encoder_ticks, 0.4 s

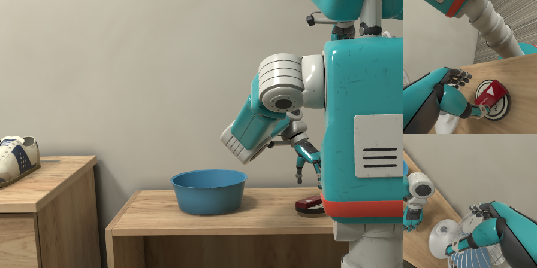R joints 122 12 -76 98 -101 102 -97, 343 31 343, 0 0 -100, 100 0 0, 63, tips 10 -8 81, 14 69 82, 3 70 83, -8 70 80, -19 69 68. L joints 54 25 -42 75 82 -105 -94, 341 96 75, 0 1 -100, 66 75 1, 51, tips 9 0 82, 14 -61 83, 3 -61 83, -8 -61 80, -18 -61 71. Torso joints 276. Camera -1131 154 451, 98 12 -17, 11 -99 -5
3433,2186,1180,3165,901,3214,948,63,10,-8,81,14,69,82,3,70,83,-8,70,80,-19,69,68,2662,2335,1566,2900,2985,851,977,51,9,0,82,14,-61,83,3,-61,83,-8,-61,80,-18,-61,71,276

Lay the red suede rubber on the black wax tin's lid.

3433,2186,1179,3165,901,3214,948,63,10,-8,81,14,69,82,3,70,83,-8,70,80,-19,69,68,2727,2452,1501,3092,3152,866,1131,51,10,0,81,14,-61,83,2,-61,82,-8,-61,80,-18,-62,71,276
